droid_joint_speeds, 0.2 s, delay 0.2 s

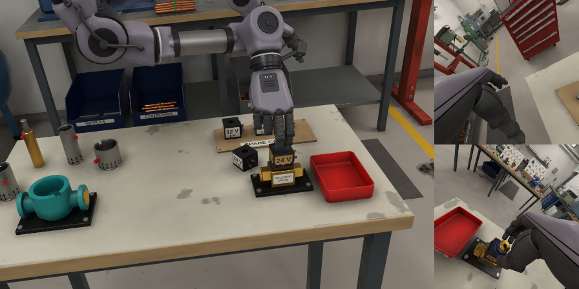R joints 16 -4 67 -39 -93 106, 468 -339 120, 1 1 -100, -22 -98 -1, 35, tips 15 22 124, 23 72 125, 5 72 125, -11 40 66, -27 38 59. L joints 29 -15 55 159 48 -168, 622 2 134, 0 0 -100, -100 0 0, 96, tips 15 12 123, 26 -105 124, 5 -106 125, -16 -106 122, -40 -102 103. Torso joints 696. Camera 156 -1024 589, 21 82 -54, 95 -30 -8

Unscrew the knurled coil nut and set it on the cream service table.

[0.07, 0.01, -0.09, 0.10, -0.08, 0.21, 0.63, 0.000, 0.000, 0.000, 0.000, 0.000, 0.000, 0.000, 0.000, 0.000, 0.000, 0.000, 0.000, 0.000, 0.000, 0.000, 0.00, 0.00, 0.00, 0.00, 0.00, 0.00, 0.00, 0.000, 0.000, 0.000, 0.000, 0.000, 0.000, 0.000, 0.000, 0.000, 0.000, 0.000, 0.000, 0.000, 0.000, 0.000, 0.000]
